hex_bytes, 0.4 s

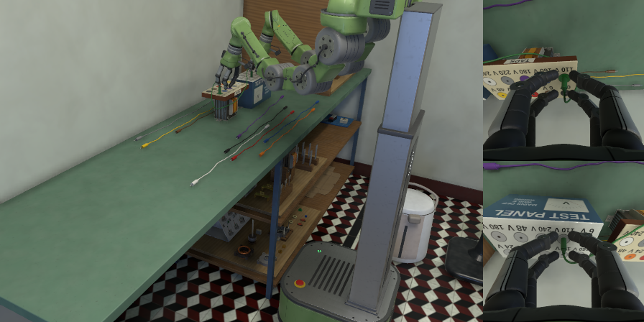R 85 562 2155, -27 96 11, -39 0 -92, 14, tips 18 -15 147, 18 15 147, -18 16 146, -18 -16 146. L -55 555 1873, -24 96 15, -54 0 -84, 15, tips 18 15 146, 18 -16 147, -18 -16 146, -18 15 147. Base. Camera 742, 1 44 90, 100 -3 0

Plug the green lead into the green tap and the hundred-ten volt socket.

800800800800800800E2C800800800800800800800800800800800800800800800800800800FEF8007B48008008618018008528018007AF801800800800
